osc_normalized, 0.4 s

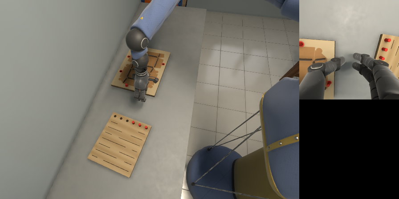R 675 -223 91, 0 8 -100, 8 99 8, 20, tips 0 -22 176, 15 21 178, -15 20 178. Base. Camera 495 258 904, 15 -48 -86, -97 -22 -4

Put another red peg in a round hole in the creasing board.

[0.133, 0.609, -0.067, -0.016, -0.007, 0.000, 0.74, 0.000, 0.000, 0.000, 0.000, 0.000, 0.000, 0.000, 0.000, 0.000, 0.000, 0.000, 0.000]
